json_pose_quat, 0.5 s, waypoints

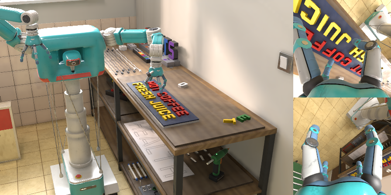R 359 -217 323, 0 0 -100, 0 100 0, 126, tips 0 -73 123, 72 0 123, 0 72 123, -72 0 123. L 547 386 134, -1 -2 -100, -6 -100 2, 68, tips 0 40 123, 97 0 108, 0 -41 123, -97 0 108. Base. Camera 2191 -264 844, -86 31 -40, 35 94 -2
{"right": {"position": [0.359, -0.217, 0.323], "rotation": [0.001, 0.000, -1.000, 0.000], "gripper": 0.126, "thumb": [0.000, -0.073, 0.123], "index": [0.072, 0.000, 0.123], "middle": [0.000, 0.072, 0.123], "ring": [-0.072, 0.000, 0.123]}, "left": {"position": [0.547, 0.386, 0.134], "rotation": [0.009, 1.000, -0.029, -0.006], "gripper": 0.068, "thumb": [0.000, 0.040, 0.123], "index": [0.097, 0.000, 0.108], "middle": [0.000, -0.041, 0.123], "ring": [-0.097, 0.000, 0.108]}, "base": [0.000, 0.000, 0.000]}

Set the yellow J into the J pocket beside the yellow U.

{"done": true}
